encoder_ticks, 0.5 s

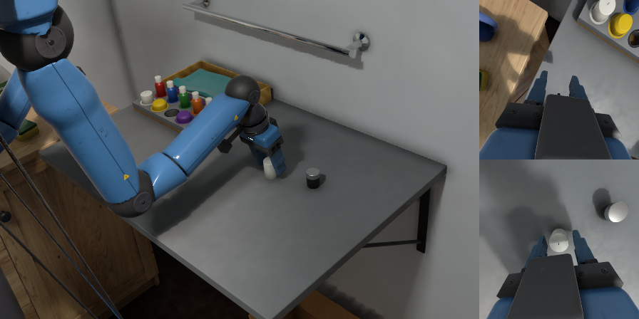R joints 7 6 104 0 -96 0, 521 -267 38, 25 -3 -97, -11 -99 0, 52. L joints 13 -12 132 0 -99 0, 410 290 92, 36 8 -93, 22 -98 0, 46. Torso joints 687. Base. Camera -323 -1035 846, 57 59 -57, 65 -75 -12
2123,2122,3237,2046,954,2045,52,2191,1916,3555,2047,922,2050,46,687,0,0,2048

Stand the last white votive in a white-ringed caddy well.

2124,2117,3237,2048,963,2045,38,2191,1916,3555,2047,922,2050,46,687,0,0,2048
